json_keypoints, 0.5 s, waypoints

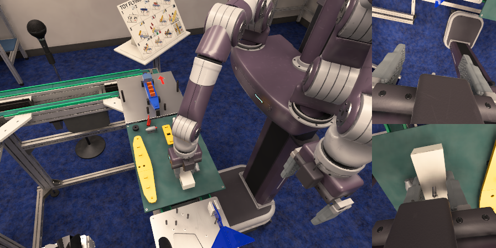R 418 142 986, 0 0 -100, 100 0 0, 39. L 252 400 1234, 0 0 -100, 0 -100 0, 94. Base. Camera 563 522 1685, -23 -62 -75, -95 32 3
{"right": {"points": [418.3, 142.2, 1106.0, 388.5, 141.8, 986.0, 447.9, 141.9, 985.9]}, "left": {"points": [252.5, 400.4, 1353.8, 252.2, 343.1, 1234.0, 252.2, 457.1, 1233.7]}, "base": [0.0, 0.0, 0.000]}

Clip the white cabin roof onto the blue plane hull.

{"right": {"points": [421.0, 37.3, 1145.2, 393.8, 36.7, 1025.3, 447.6, 36.7, 1025.2]}, "left": {"points": [251.8, 399.6, 1354.2, 251.6, 342.5, 1234.2, 251.6, 456.5, 1234.1]}, "base": [0.1, 0.2, 0.000]}
